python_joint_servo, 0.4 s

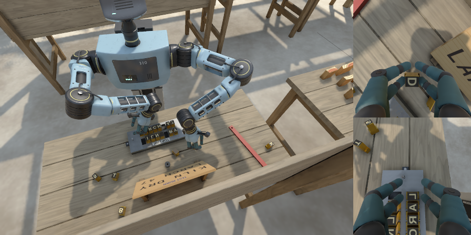R joints 100 -3 -115 113 -85 94 101, 283 -50 955, 11 -51 -85, -98 -21 0, 35, tips 19 -26 131, 19 26 131, -19 26 131, -19 -26 131. L joints 101 56 -124 126 -115 80 46, 404 266 934, 17 30 -94, 88 -48 0, 6, tips 19 13 128, 19 -10 127, -19 -20 130, -19 20 130. Torso joints 761. Base. Camera 780 124 1791, -54 5 -84, 11 99 -1
right.servo_j([1.740, -0.050, -2.008, 1.977, -1.477, 1.640, 1.763])
right.gripper.move(0.035)
right.move_thumb(0.019, -0.026, 0.131)
right.move_index(0.019, 0.026, 0.131)
right.move_middle(-0.019, 0.026, 0.131)
right.move_ring(-0.019, -0.026, 0.131)
left.servo_j([1.770, 0.976, -2.162, 2.199, -2.005, 1.403, 0.805])
left.gripper.move(0.006)
left.move_thumb(0.019, 0.013, 0.128)
left.move_index(0.019, -0.010, 0.127)
left.move_middle(-0.019, -0.020, 0.130)
left.move_ring(-0.019, 0.020, 0.130)
torso.move(0.761)
base.move(0.000, 0.000, 0.000)

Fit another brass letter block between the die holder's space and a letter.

right.servo_j([1.853, 0.576, -1.937, 2.348, -1.556, 1.462, 1.518])
right.gripper.move(0.041)
right.move_thumb(0.019, -0.029, 0.131)
right.move_index(0.019, 0.029, 0.131)
right.move_middle(-0.019, 0.029, 0.131)
right.move_ring(-0.019, -0.029, 0.131)
left.servo_j([1.862, 1.040, -2.118, 2.304, -1.973, 1.440, 0.577])
left.move_thumb(0.019, 0.012, 0.129)
left.move_index(0.019, -0.009, 0.127)
left.move_middle(-0.019, -0.008, 0.127)
left.move_ring(-0.019, 0.008, 0.127)
